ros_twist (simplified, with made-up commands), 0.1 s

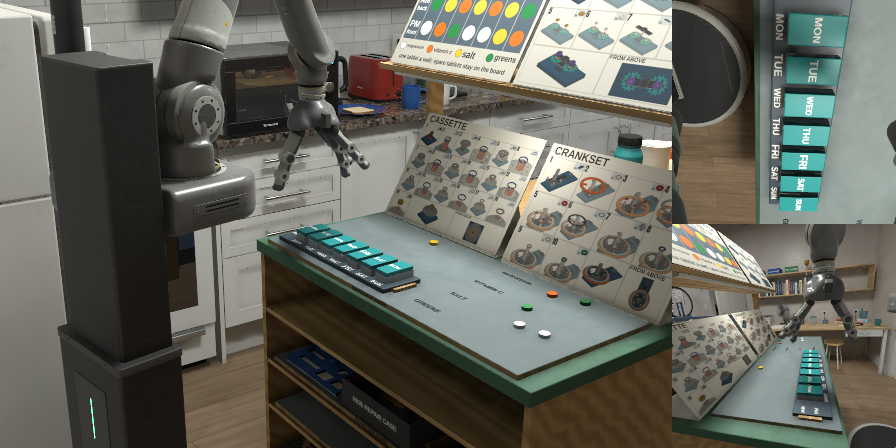R 485 136 202, 1 1 -100, 99 -15 0, 152, tips 0 -90 177, 30 122 159, 0 91 178, -30 125 157. Base. Camera -734 -1243 702, 65 69 -32, 73 -68 0

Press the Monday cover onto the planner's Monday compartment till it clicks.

twist: {linear: {x: -0.002, y: -0.005, z: 0.004}, angular: {x: 0.00, y: 0.00, z: 0.00}}
gripper: {position: 0.152}
thumb: {thumb_x: 0.000, thumb_y: 0.000, thumb_z: 0.000}
index: {index_x: 0.000, index_y: 0.000, index_z: 0.000}
middle: {middle_x: 0.000, middle_y: 0.000, middle_z: 0.000}
ring: {ring_x: 0.000, ring_y: 0.000, ring_z: 0.000}
cmd_vel: {linear: {x: 0.000, y: 0.000}, angular: {z: 0.00}}
